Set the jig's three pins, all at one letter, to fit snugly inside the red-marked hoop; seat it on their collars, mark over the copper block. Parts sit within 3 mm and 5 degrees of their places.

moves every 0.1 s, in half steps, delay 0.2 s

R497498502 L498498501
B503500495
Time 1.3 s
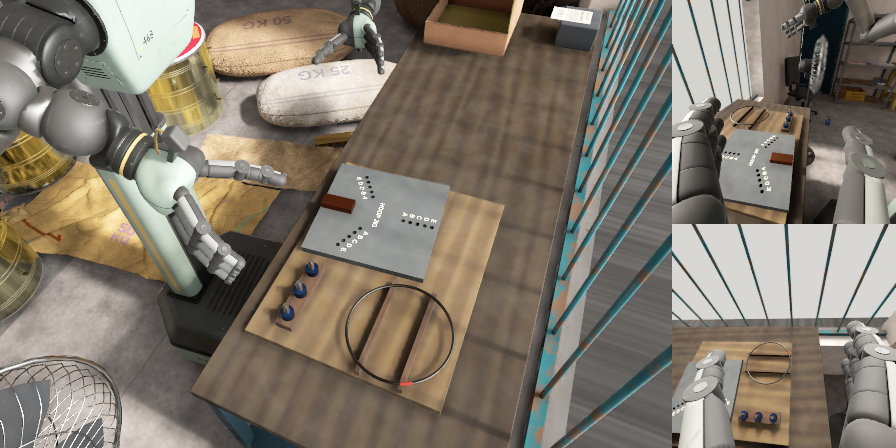C552 R466616345583550475469502405126t500425645i523574647m500574647r477574647e346615344 L499652491480507402402505520126t500576645i523426647m500426647r477426647e445645602

B509500481
R500500500 B518500463
B526500448
B531499439
B531499438
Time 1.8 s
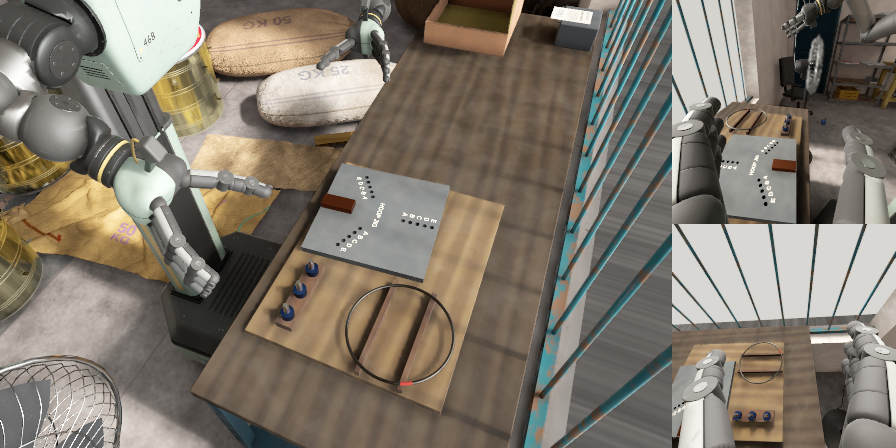C552 R459616337580550468462502408126t500425645i523574647m500574647r477574647e342614345 L503652480473507404404505527126t500576645i523426647m500426647r477426647e455645596

B528499443
B522500454
L490496507 B514500471
B505500488
hold
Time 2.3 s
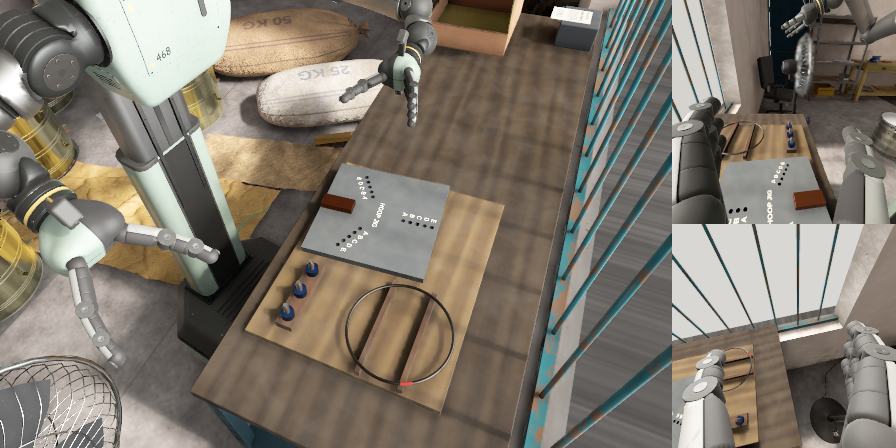C552 R442617316572551453444503417126t500425645i523574647m500574647r477574647e326615349 L513652447454507412412505546126t500576645i523426647m500426647r477426647e491645571

hold
hold
hold
hold
hold
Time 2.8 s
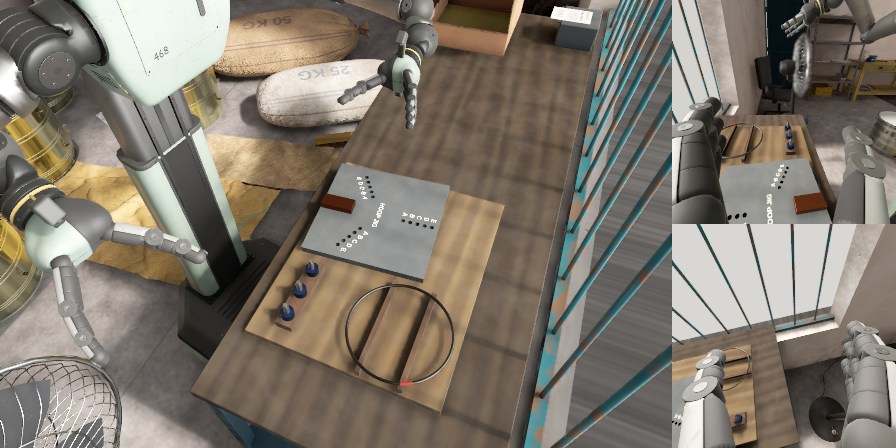C552 R440616316572550452443502418126t500425645i523574647m500574647r477574647e324615350 L513652447453507412412505547126t500576645i523426647m500426647r477426647e494645568

hold
hold
R497498503 Li500498499r500498499
Li500490495r500490495
Li500486493r500486493
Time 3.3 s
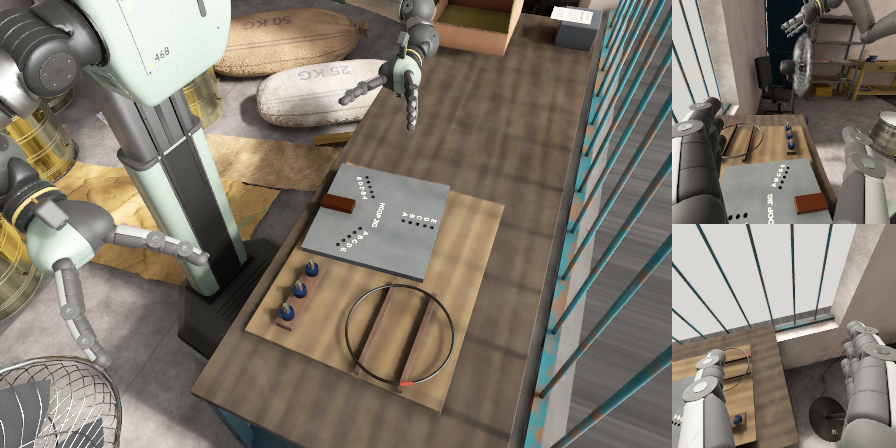C552 R440616316572550452443502418126t500425645i523574647m500574647r477574647e325615350 L513652446453507412412505547126t500576645i523426647m500426647r477426647e494645568

Li500480489r500480489
Li500485491r500485491
Li500487491r500487491
Li500491493r500491493
hold
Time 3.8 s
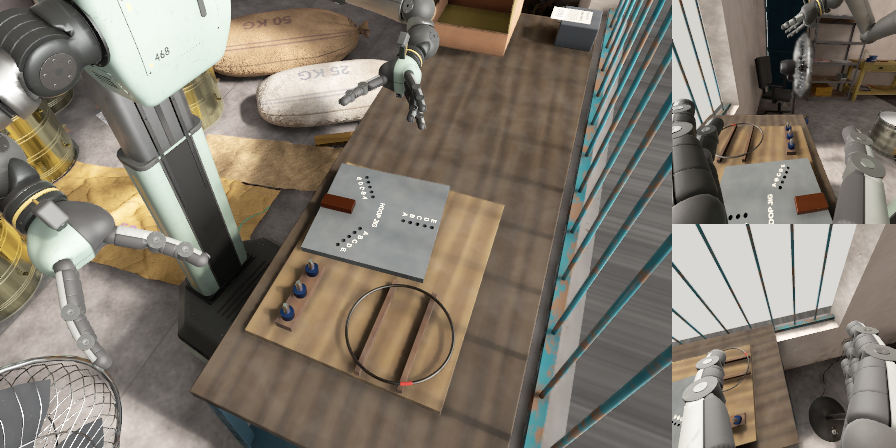C552 R440616316572551452443502418126t500425645i523574647m500574647r477574647e325615350 L513652446453507412412505547126t500576645i523405635m500426647r477405635e494645568

hold
Ri500503499r500503499
Ri500511495r500511495
Ri500517491r500517491
Ri500521487r500521487
Ri500517489r500517489
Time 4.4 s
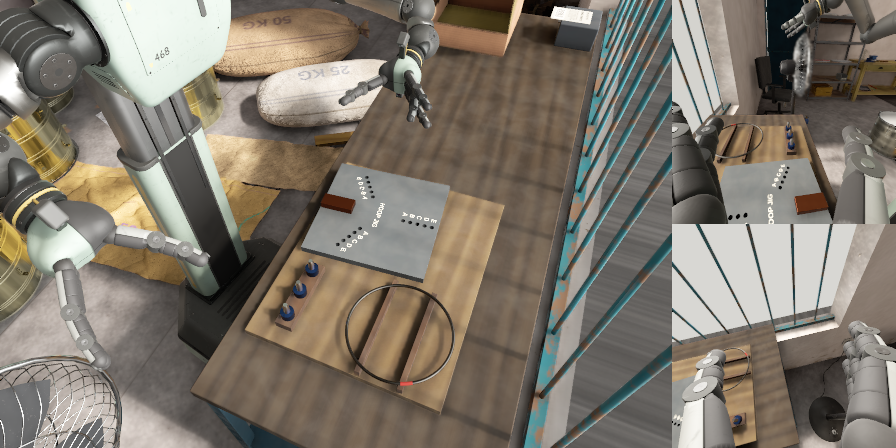C552 R440616316572551452443502418126t500425645i523577645m500574647r477577645e325615350 L513652446453507412412505547126t500576645i523398630m500426647r477398630e494645568

Ri500511492r500511492
Ri500507494r500507494
hold
hold
hold
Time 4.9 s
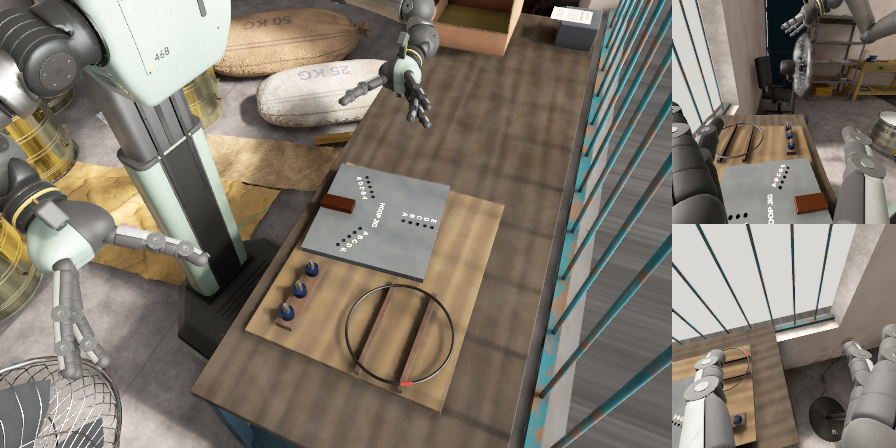C552 R440616316572551452443502418126t500424645i523600632m500574647r477600632e325615350 L513652446453507412412505547126t500576645i523398630m500426647r477398630e494645568

Re508508497
Re513516495
Re517520494
Re517520494
Re520520494 L499498501
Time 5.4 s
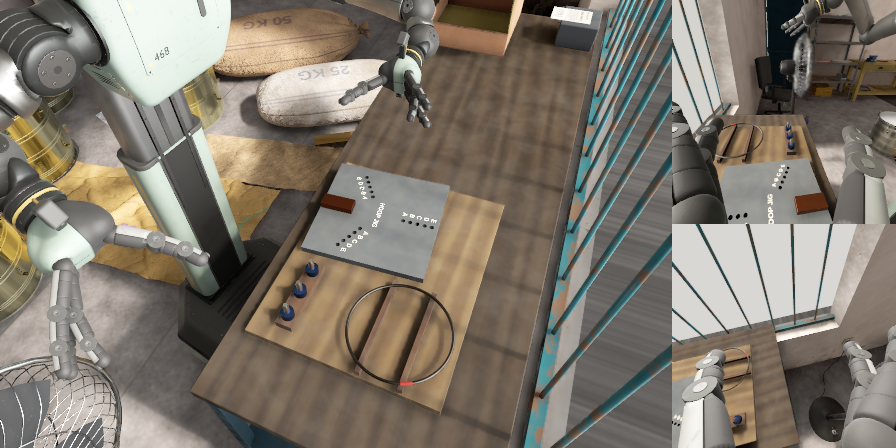C552 R440616316572550452443502418126t500424645i523602629m500574647r477602629e326617349 L513652446453507412412505547126t500576645i523398630m500426647r477398630e494645568

R502504504t500503500m500497500e518520495 L501498499500500494500t500497500m500504500
R509514508t500507500m500493500e517518497 L510502493501498487500t500493500m500507500
R520530514t500510500m500490500 L518504487504496476500t500490500m500510500
R530546520499500501500t500511500m500490500 L526504481503496465500t500489500m500510500
R539558526500498503500t500509499m500490499 L532506475504496457500t500491500m500510500
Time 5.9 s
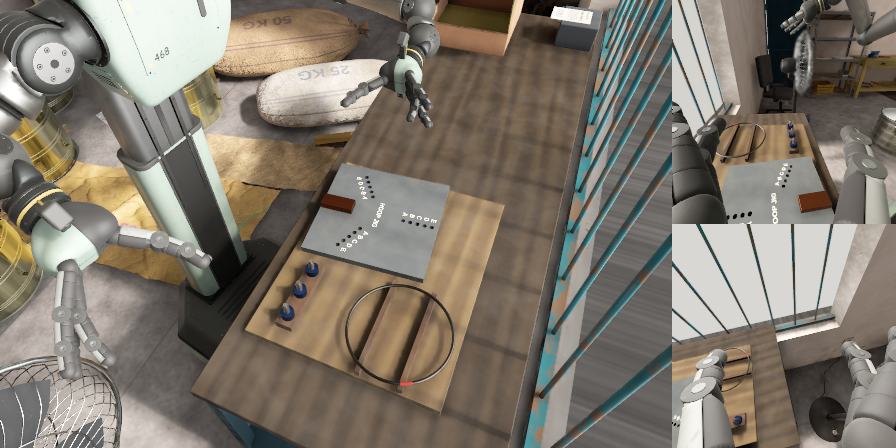C552 R441618316572550452443502418125t500428645i523602629m500570647r477602629e331623348 L514652445454509412412508547124t500572645i523398630m500430647r477398630e495644567

R543564527500498503500t500508499m500490499 L536506473507496455500t500492500m500510500
R546568527499498504500t500506500m500489500 L537506472508498450500t500494500m500511500
R548570528500496506500t500506500m500489500e522492485 L537506472508500450500t500494499m500511500
R546570527502496507500t500507500m500489500e541520486 L536508471511502450500t500494499m500511500
R546570527502496507500t500508500m500489500e554552493 L536508471513504452500t500493499m500511500
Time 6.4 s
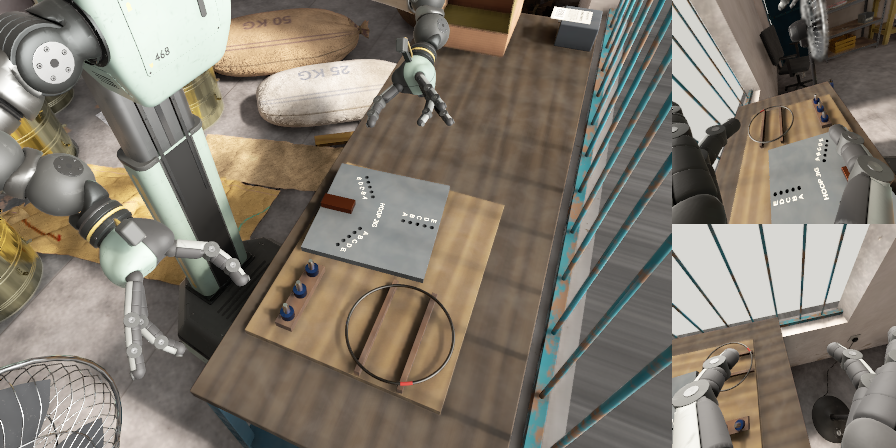C552 R452634322571552453444500417095t500441645i523602629m500554646r477602629e332621347 L523655438464530411420540545096t500559646i523398630m500446647r477398630e502639562

R545572528503496508500t500509500m500488500e558568500 L536506471513506452500t500492500m500511500
R541572530502496510500t500509500m500488500 L536506471514508453500t500491500m500512500
R534570534502494510500t500509500m500488500 L536506471514510453500t500491500m500512500
R525570537503494511500t500509500m500488500 L536506471517510453500t500491500m500512500
R518568539505494513500t500509500m500495500 L534506469518512454500t500491500m500512500
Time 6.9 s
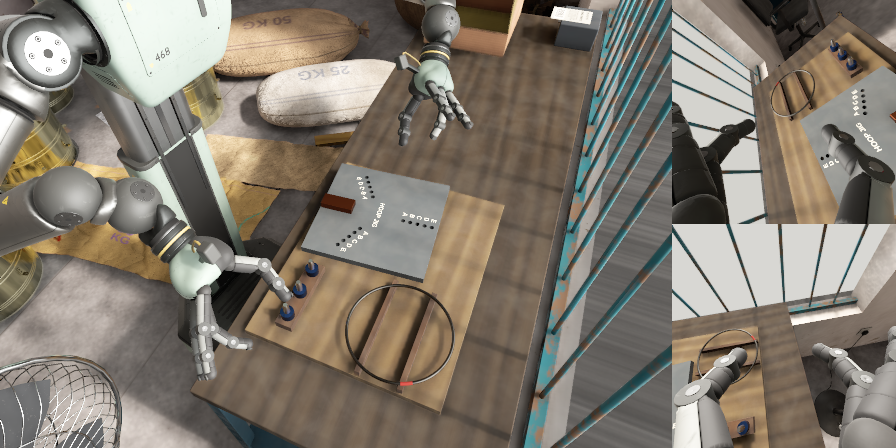C552 R465654329568559456447498415069t500451645i523602629m500537647r477602629e345633345 L534658430479553418447565555070t500550645i523398630m500462647r477398630e512634552

R510566542503494514500t500509500m500495500 L536506468520514456500t500491500m500506500
R503562544503494514500t500510500m500497500 L536508468520514458500t500490500m500506500
R496560545505494513500t500511500 L536508468523516458500t500489500
R490556546505492513500m500499500e513526515 L534508469524518460500t500488500
R486556547505492515500t500504499i500499501m500493499r500499501e517526514 L534506469524520460500t500488500e522454433
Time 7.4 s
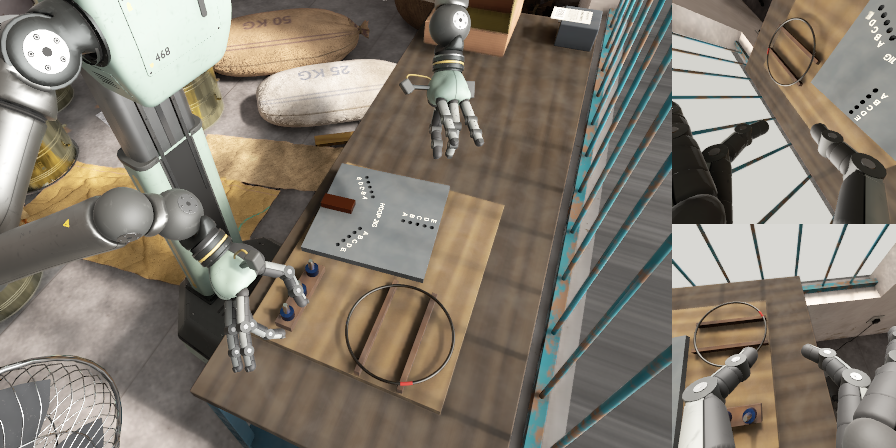C552 R469673340562568461452494412046t500463645i523602629m500526647r477602629e354643348 L545661421496571430484569571044t500538645i523398630m500476647r477398630e520628536

R483554547506492517500i500501500m500499500r500501500e520522511 L536506471524520462500t500497499m500506498e521446434
R483554547506492517500t500504500e520520508 L537506469529520464500t500499500m500501500e518440429
R483554547506490517500t500505499i500499501m500497499r500499501e521520509 L536510468530522465500t500497500e512444420
R483552544506490517500t500501500i500499500m500502500r500499500 L536508468529522467500t500496499m500503499e505452416
R483552544508490518500t500501500m500501500 L534506469530522471500t500492498i500502502m500510497r500502502e497452415
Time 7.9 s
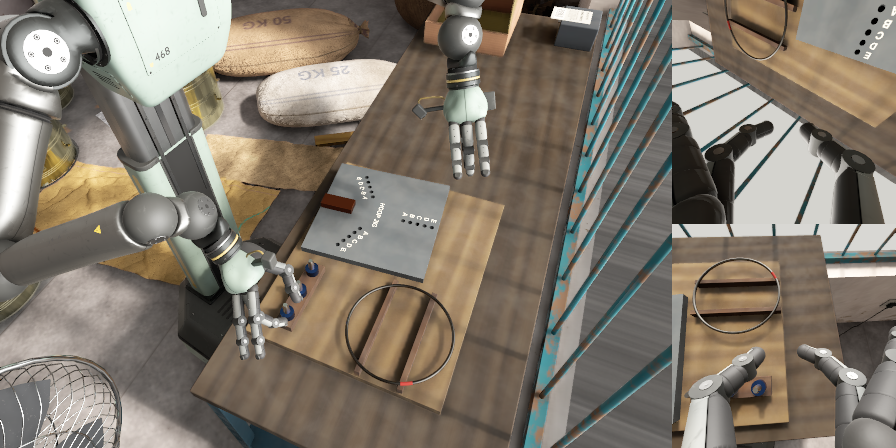C552 R466689353555578469460492409035t500470645i523603629m500523646r477603629e357649351 L556664412513585448521549585028t500527645i523398630m500481646r477398630e525616518

R483550544508490518500t500501501i500501499m500503501r500501499 L532506472530522474500t500498500i500500499m500498500r500500499e492452415
R487542537508492515500t500501500i500501500r500501500 L528504479525518477500e489462430
R490532529507494513500t500501500e520496494 L521504484519512482500i500498498r500498498
R492520520503494508500e514486485 L511502491512508490500i500498498r500498498
L503498497
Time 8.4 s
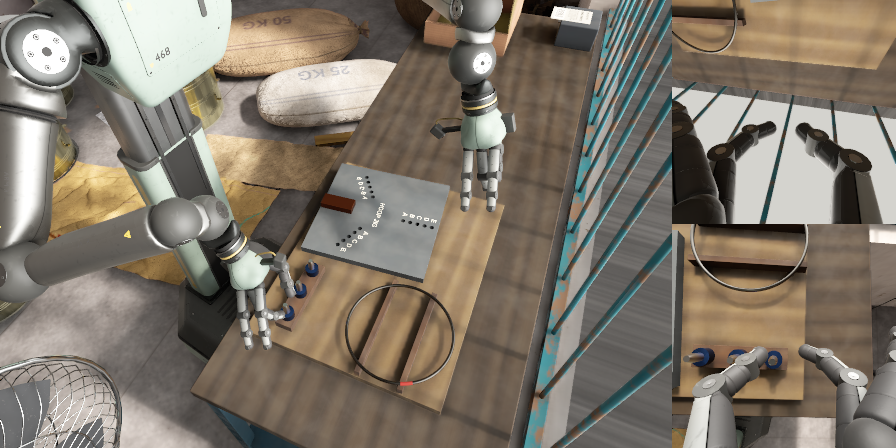C552 R462703364544587479470493405033t500473645i523603629m500524647r477603629e362654354 L566667404528591468548516586022t500522644i523400632m500482646r477400632e525603498

hold
hold
Li500497498r500497498
hold
Li500496496r500496496
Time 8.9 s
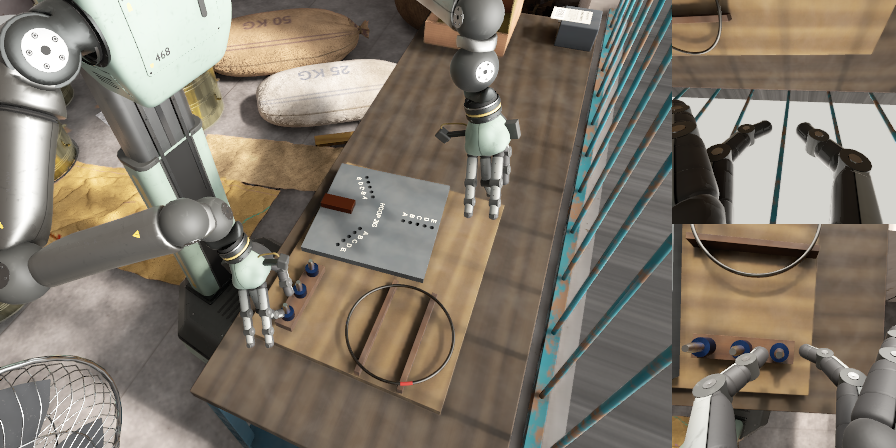C552 R461706367541589482472493404033t500473645i523602629m500524647r477602629e364652352 L568667403531591472552509585026t500523645i523402633m500479646r477402633e523601493

R497498503 L497500503
R497496503 L496498504i500498498r500498498
hold
L497498503
hold
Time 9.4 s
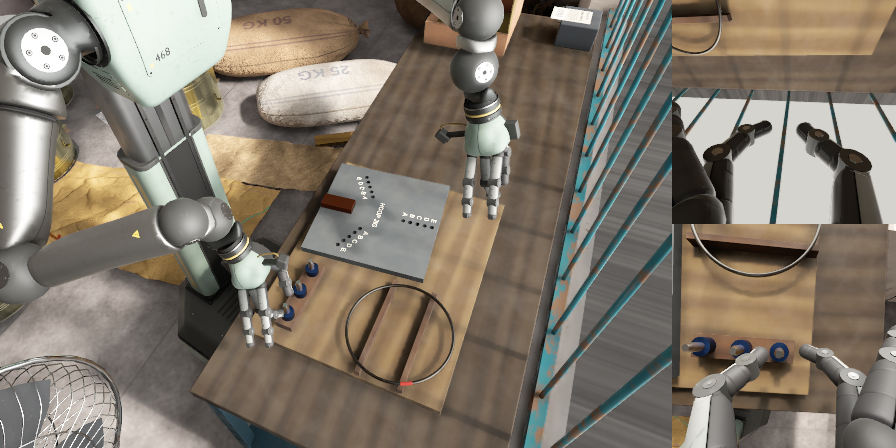C552 R460706367541589482472493404033t500473645i523602629m500524647r477602629e364652352 L567667403531591472552509585026t500523645i523398629m500479646r477398629e524601493

R500500503t500502500m500498500
R497510509t500505500m500495500e500496497
R493520516m500495500e495488490
R495526511t500505500m500495500e491486489
R496530504t500505500m500495500e490488493
R499526501t500505500m500495500e491494497
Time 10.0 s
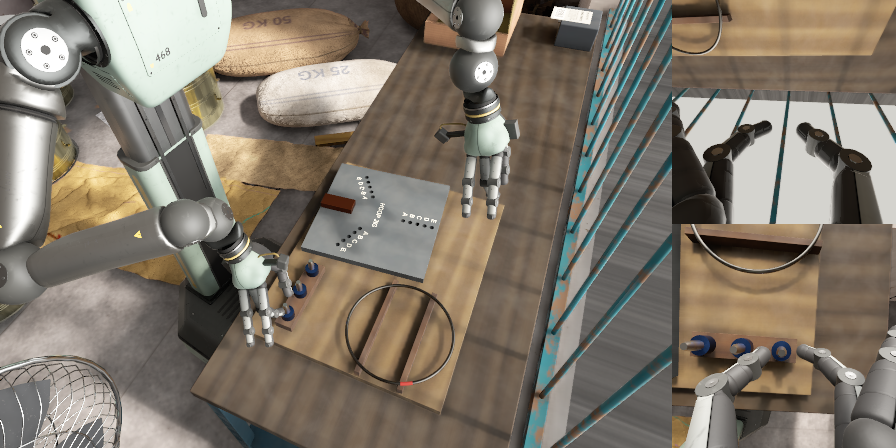C552 R460708368541589482472493404026t500477645i523602629m500521647r477602629e363651351 L567667403531591472552509585026t500523645i523397629m500479646r477397629e524601493

R499518501t500505500m500494500
R499510501t500505500m500494500
R499506501t500505500m500494500
Rt500505500m500494500
Rt500502499m500495498
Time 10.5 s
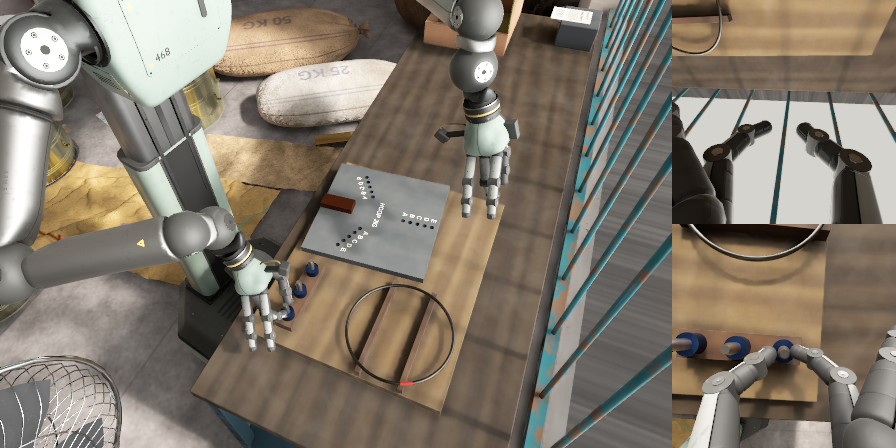C552 R460714368541589482472493404013t500483645i523602629m500514647r477602629e361649351 L567667403531591472552509585026t500523645i523397629m500479646r477397629e524601493

Rt500507497i500498502m500487494r500498502
Rt500511495i500494505m500481490r500494505
Rt500512494i500492506m500481490r500492506
Rt500513495i500493506m500480491r500493506
Ri500494505r500494505
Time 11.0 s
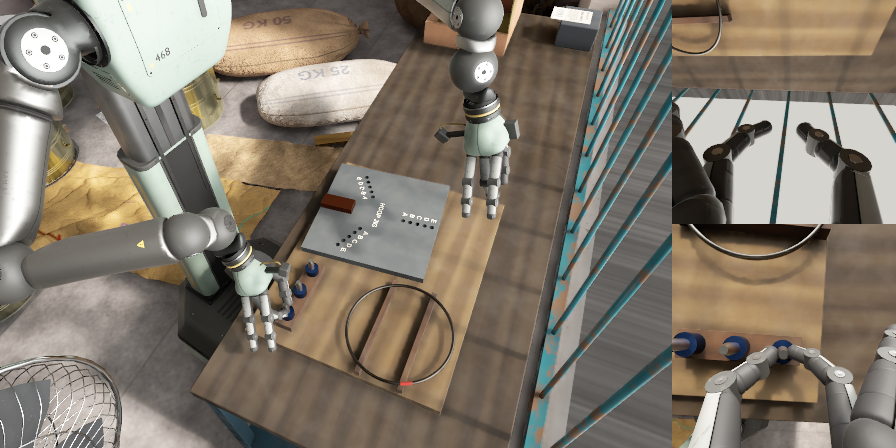C552 R460715368541589482472493404008t500485645i523599633m500511647r477599633e360649351 L567667403531591472552509585026t500523645i523397629m500479646r477397629e524601493

Ri500493504r500493504
hold
hold
R500462503
R500428506e539466471
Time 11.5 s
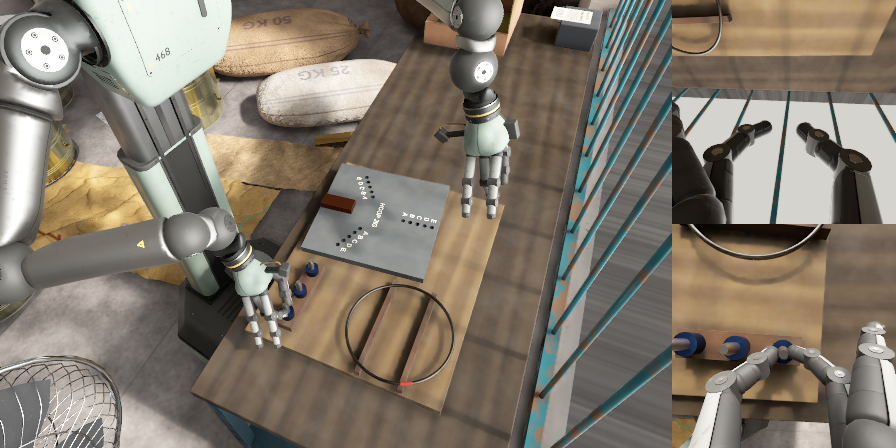C552 R460715368541589482472493404008t500486645i523586642m500511647r477586642e360649351 L567667403531591472552509585026t500523645i523397629m500479646r477397629e524601493

R502424507e546452463
R505438510e546456469
R515448528500498500500e562466478
R525454546500496500500e581456478
R534458557500494500500e600436476
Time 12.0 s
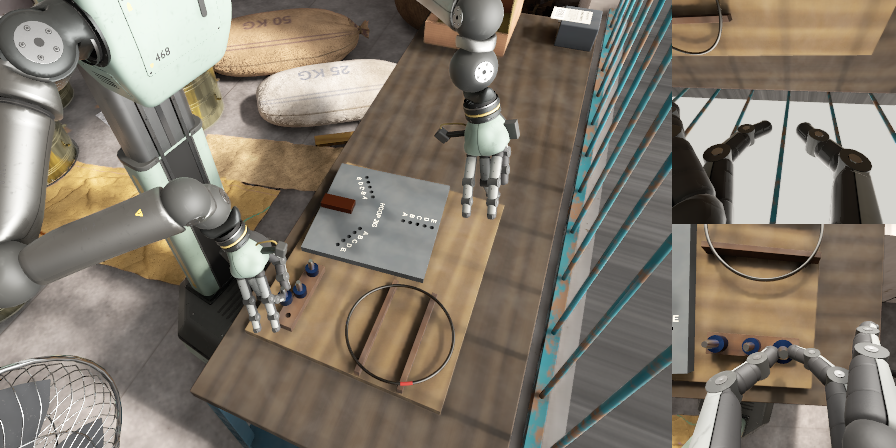C552 R461700370542589482472493404008t500486645i523584643m500511647r477584643e368641345 L567667403531591472552509585026t500523645i523397629m500479646r477397629e524601493

R546470574500492500500e616436488
R555486588500490500500e626446506
R559494597499490499500e634452524
R557498597499490499500e631450539
R558498596500490500500e623446547
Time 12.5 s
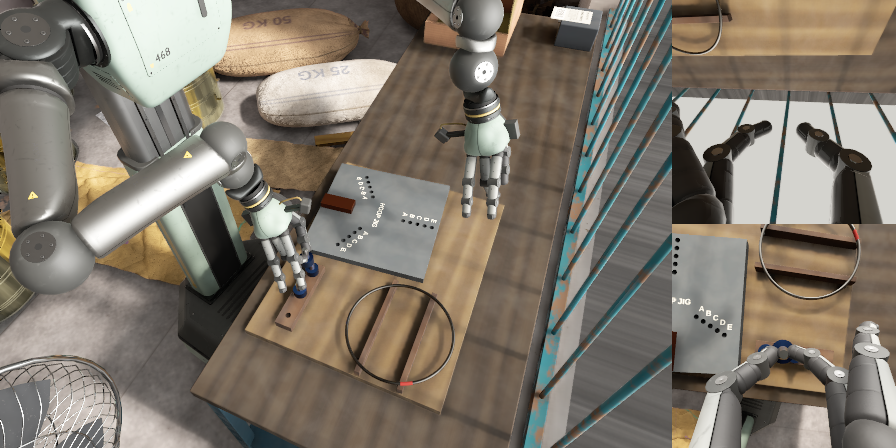C552 R473693389544589485479493402008t500486645i523584643m500511647r477584643e396627341 L567667403531591472552509585026t500523645i523397629m500479646r477397629e524601493

R558498596500490500500e616444557
R555502593499490499500e607440565
R549512585499492499500e593444568
R533538556500494500500e555476546
R514562526e518522522
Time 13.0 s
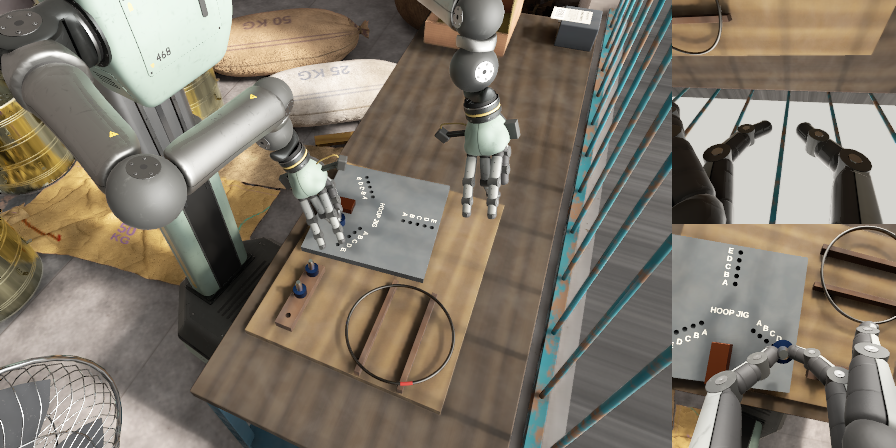C552 R489694414545588487488492401008t500486645i523584643m500511647r477584643e430612356 L567667403531591472552509585026t500523645i523397629m500479646r477397629e524601493

R500566506e497542506
R494552497501500499500
R494528497
hold
hold
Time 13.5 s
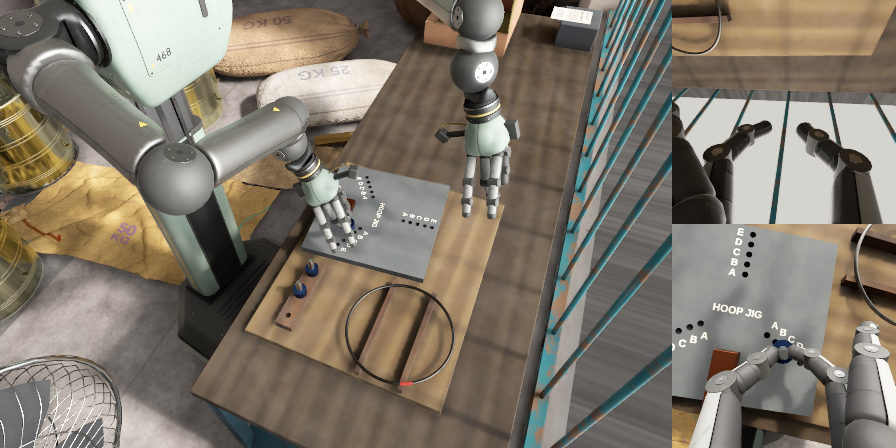C552 R492708419545588488490492401008t500486645i523583643m500511647r477583643e437614363 L567667403531591472552509585026t500523645i523397629m500479646r477397629e524601493

hold
hold
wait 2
R496498502
hold
hold
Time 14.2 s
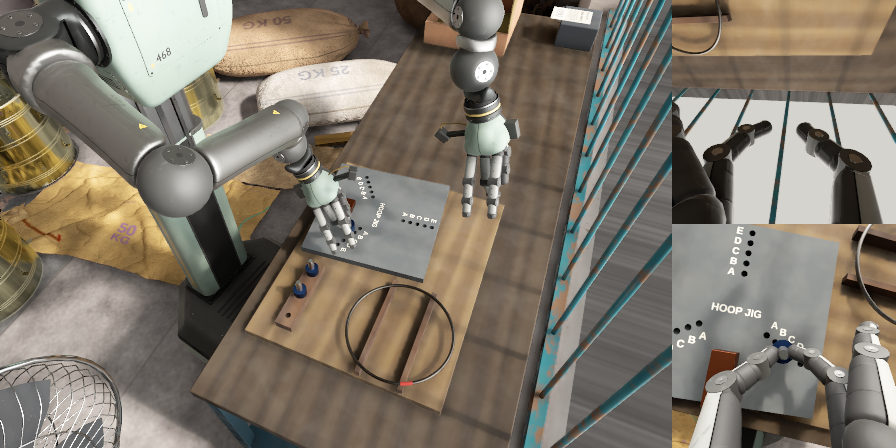C552 R492709419546588488490492401008t500486645i523583643m500511647r477583643e436615363 L567667403531591472552509585026t500523645i523397629m500479646r477397629e524601493

R497498500
R496502499
R496506496
R497512497
R497514500
R497516500
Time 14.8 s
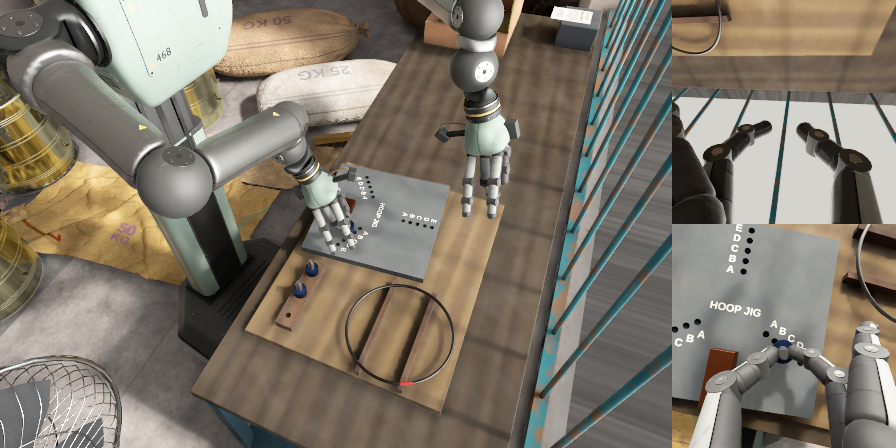C552 R492710419545588488490492401008t500486645i523583643m500511647r477583643e436615363 L567667403531591472552509585026t500523645i523397629m500479646r477397629e524601493

R499516501
R499514501
R497512500
R497506500
hold
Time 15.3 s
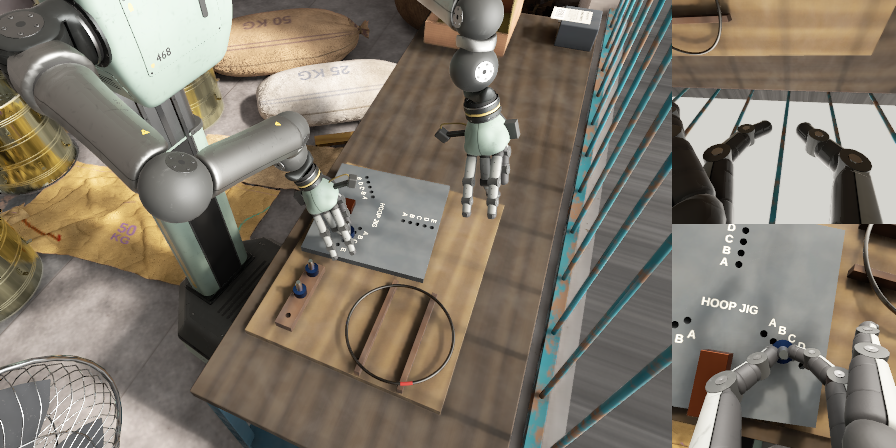C552 R492714419546588488490492401008t500486645i523583643m500511647r477583643e436618363 L567667403531591472552509585026t500523645i523397629m500479646r477397629e524601493

hold
Rt500506498i500503498m500489496r500503498
Rt500499500i500501500m500499500r500501500
Rm500501500
hold
Rt500500499m500501499
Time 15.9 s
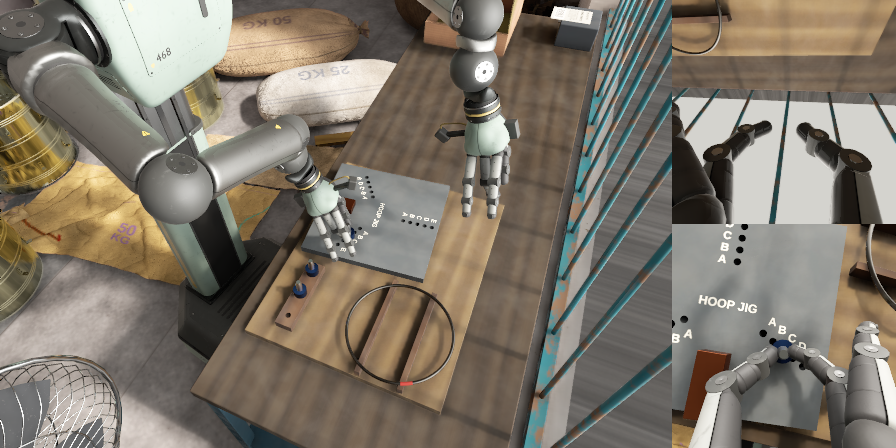C552 R492715419546588488490492401009t500485645i523583644m500512647r477583644e435619363 L567667403531591472552509585026t500523645i523397629m500479646r477397629e524601493

R497496500t500499499m500501499
R497490500t500495500i500504497m500506499r500504497
R497478500t500490500i500511493m500509499r500511493
R496452502t500489500m500510500
R494432500t500493500i500511492r500511492
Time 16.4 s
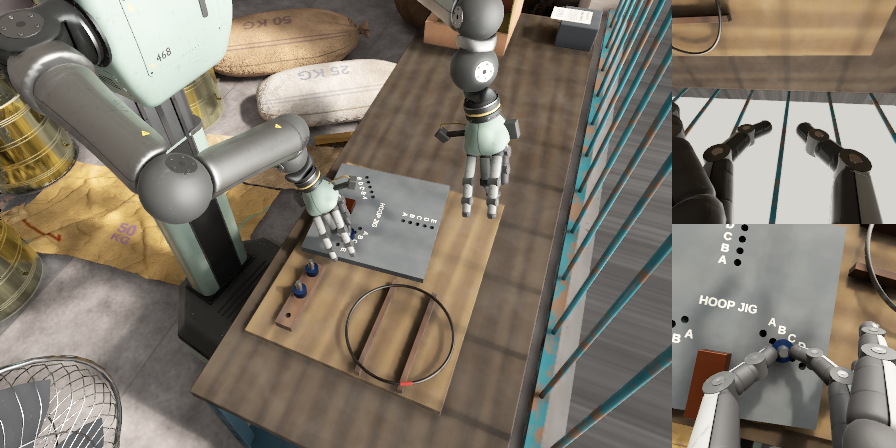C552 R492714418546588488490492401014t500483644i523584643m500515647r477584643e435618363 L567667403531591472552509585026t500523645i523397629m500479646r477397629e524601493

R487440488500508500500t500497500i500508493r500508493
R472462471500516500500i500507494r500507494
R455472449501526501500i500506495r500506495e484464476
R440470430501536501500e487432479
R431470421501540501500e490408482
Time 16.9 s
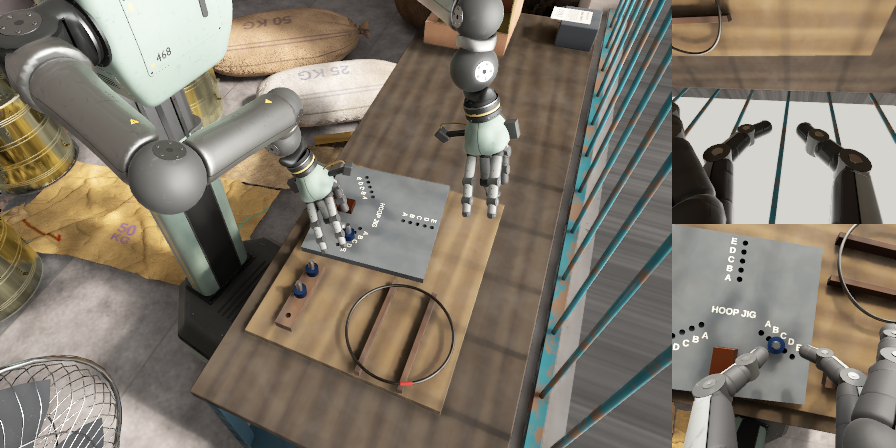C552 R489702415545588486484493402033t500474645i523599632m500524647r477599632e435611361 L567667403531591472552509585026t500523645i523397629m500479646r477397629e524601493

R434476424501538501500e487408488
R450508442500530503500e486462489
R471544467500518503500e493522490
R487560485e497544494
R496552496500502500500e500538500
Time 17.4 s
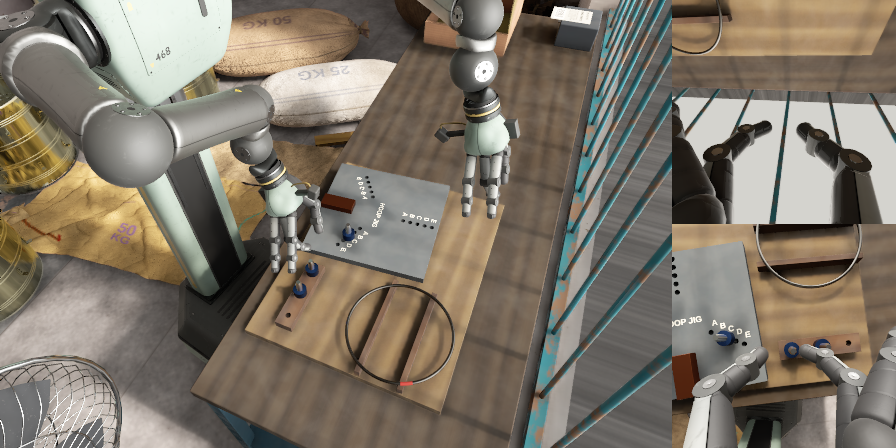C552 R474697397538589474454494412033t500474645i523603629m500524647r477603629e431593356 L567667403531591472552509585026t500523645i523397629m500479646r477397629e524601493

R497530500
hold
hold
hold
hold
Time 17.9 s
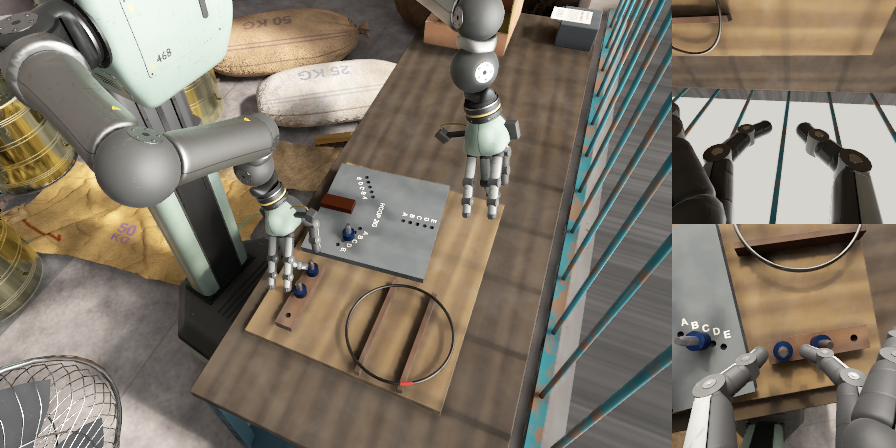C552 R472708394536589473450494413033t500474645i523603629m500524647r477603629e431600356 L567667403531591472552509585026t500523645i523397629m500479646r477397629e524602493

hold
hold
R500498503
hold
hold
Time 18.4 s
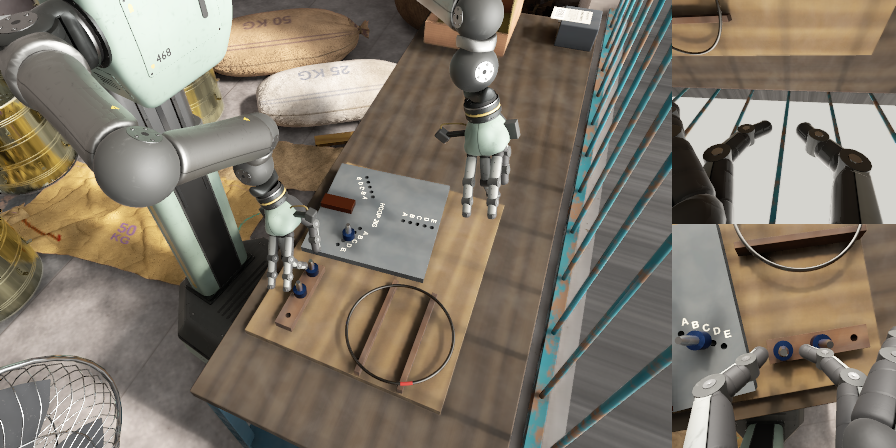C552 R472708394536589473450494413033t500474645i523603629m500524647r477603629e431600355 L567667403531591472552509585026t500523645i523397629m500479646r477397629e524602493

hold
R496508502t500503500m500497500
R493516502t500505500m500495500
R494522500m500495500
R497524500t500505500m500495500
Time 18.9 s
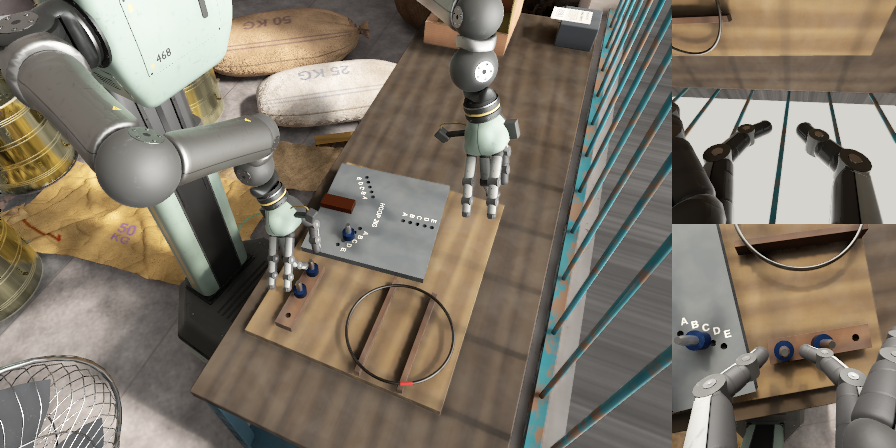C552 R472708395536589473450494413033t500474645i523603629m500524647r477603629e431601356 L567667403531591472552509585026t500523645i523397629m500479646r477397629e524602493

R497520500t500505500m500495500
R499514501m500495500
R499506501t500504500m500495500
R499502501t500504500m500495500
R499500501t500504500m500495500
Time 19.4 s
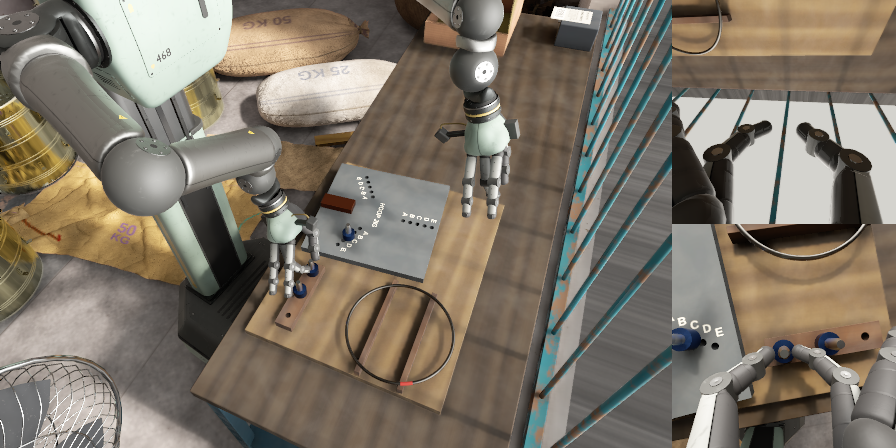C552 R472714395536589473450494413017t500481645i523603629m500516647r477603629e431605356 L567667403531591472552509585026t500523645i523397629m500479646r477397629e524602493

Rt500504500m500495500
Rt500499500m500499499
Rt500504498i500499501m500492496r500499501
Rt500509496i500496504m500485493r500496504
Rt500513495i500492506m500481491r500492506
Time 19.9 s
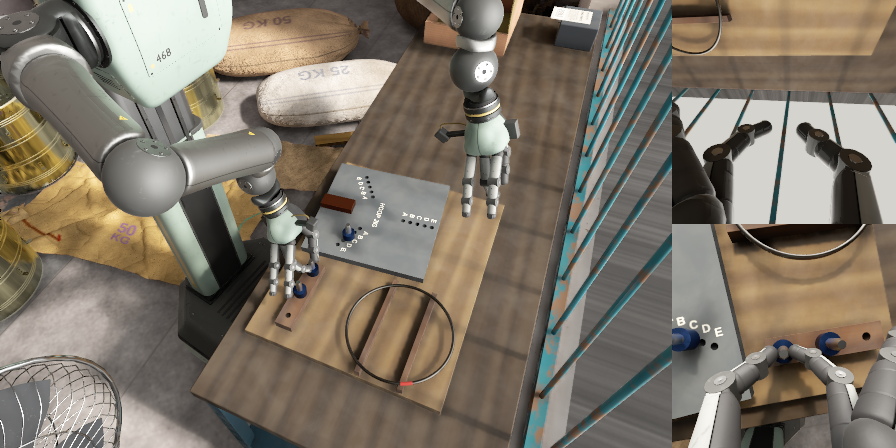C552 R472715395536589473450494413011t500484645i523603629m500513647r477603629e431605356 L567667403531591472552509585026t500523645i523397629m500479646r477397629e524602493

Rt500512495i500493506r500493506
Ri500494505r500494505
Ri500493505r500493505
hold
hold
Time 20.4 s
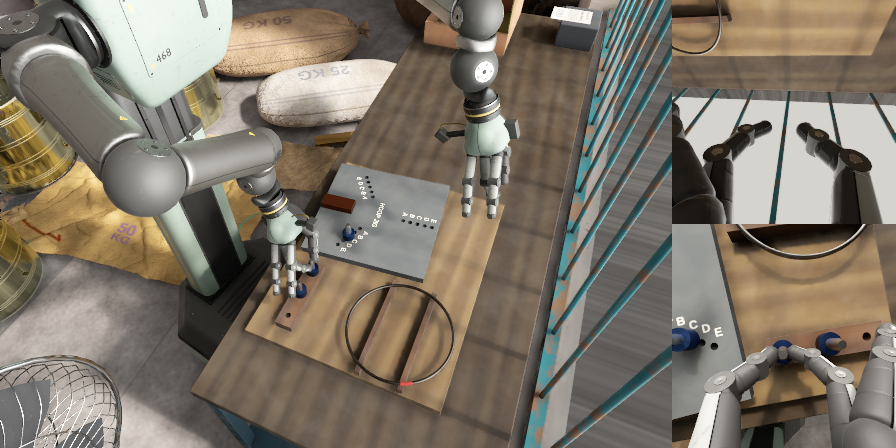C552 R472715395536589473450494413008t500485644i523595636m500511646r477595636e431605356 L567667403531591472552509585026t500523645i523397629m500479646r477397629e524602493

Ri500495503r500495503
R497492500i500494503r500494503
R496464502
R497434503i500495502r500495502
R500432508i500495502r500495502
R508448521500496500500i500495502r500495502
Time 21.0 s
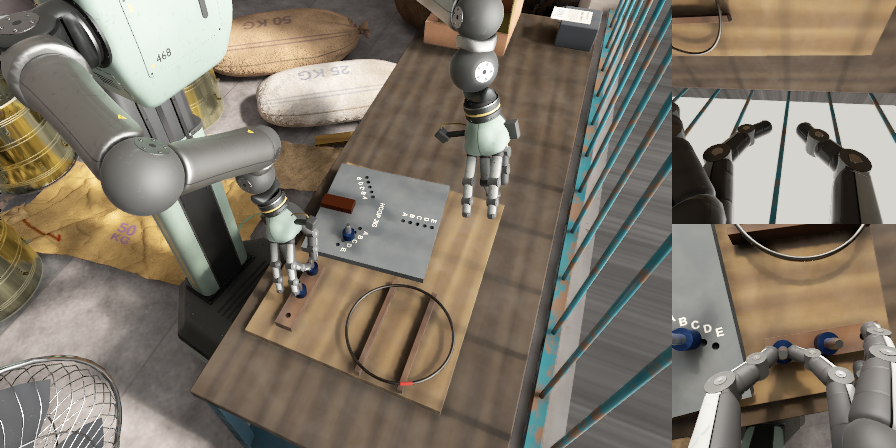C552 R472712394536589473450494413008t500485644i523584642m500511646r477584642e431603356 L567667403531591472552509585026t500523645i523397629m500479646r477397629e524602493

R523468549500486500500
R538482574499480499500
R545494586499476499500
R545504592499474499500e550508558
R545508592499474499500
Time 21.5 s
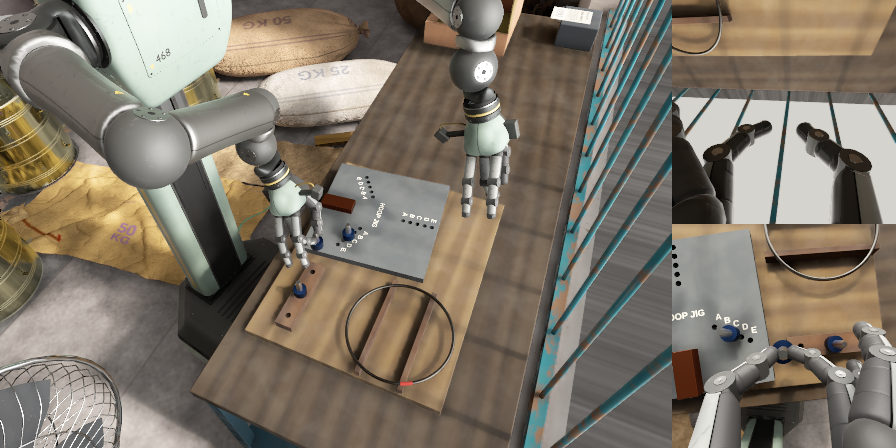C552 R477700404539589476458494409008t500485644i523579644m500511646r477579644e437596361 L567667403531591472552509585026t500523645i523397629m500479646r477397629e524602493

R547508593500474497500
R547508591500474497500
R545508589498474496500
R545508592500474497500
R545506589500474497500
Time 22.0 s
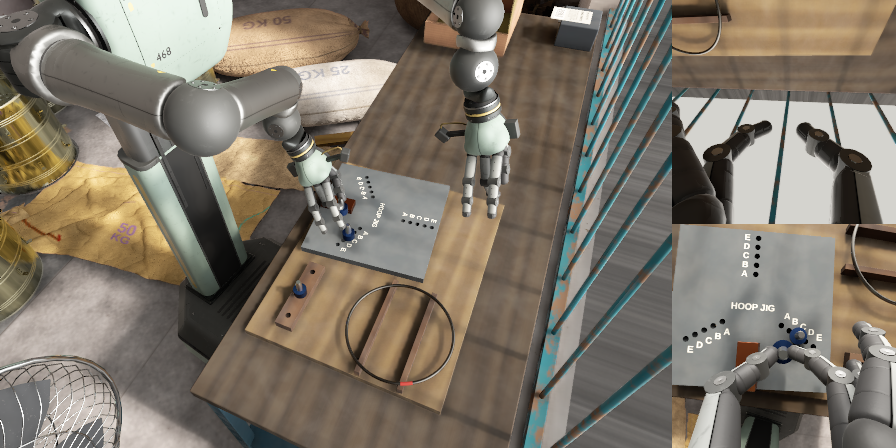C552 R490702429545588485481493402008t500485644i523578644m500511646r477578644e449600378 L567667403531591472552509585026t500523645i523397629m500479646r477397629e524601493

R544508588500474497500
R541510582500476497500
R530518559500484497500
R515524534501490499500e502530516
R505516513e497524500
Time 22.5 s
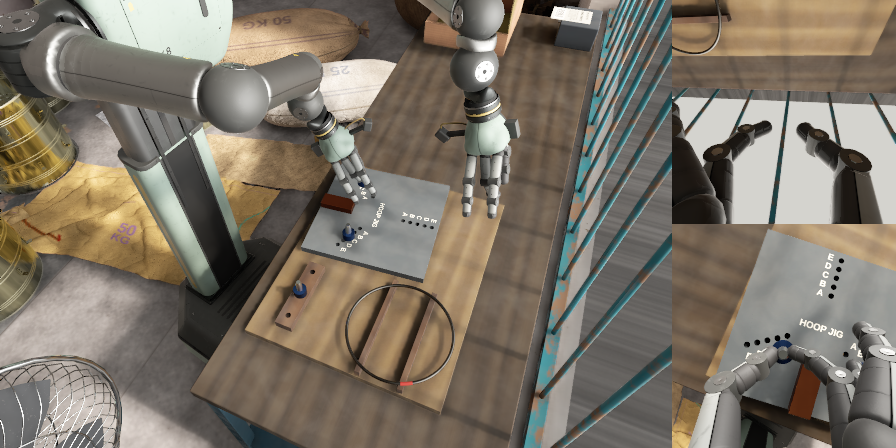C552 R504705453549587496505492400008t500485644i523578644m500511646r477578644e456604394 L568667403531591472552509585026t500523645i523397629m500479646r477397629e524601493

Re497510497
hold
hold
hold
hold
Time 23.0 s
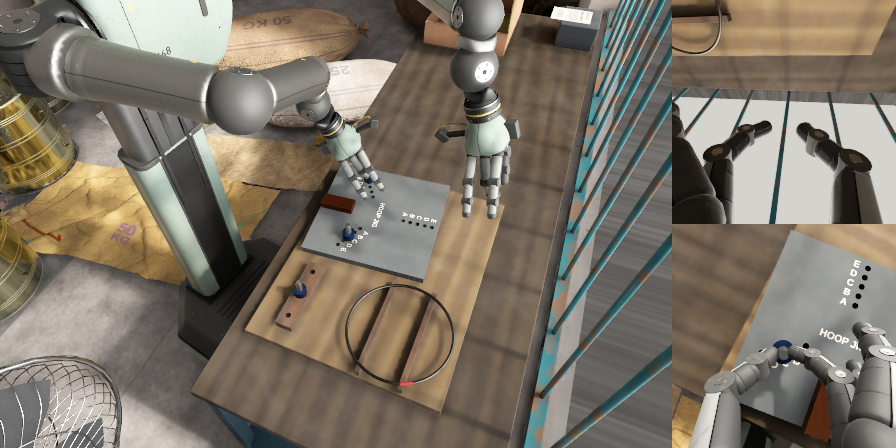C552 R506709458549587498509493401008t500485644i523578644m500511646r477578644e456608396 L567667403531591472552509585026t500523645i523397629m500479646r477397629e524601493

R496496499
R494496497
hold
hold
hold
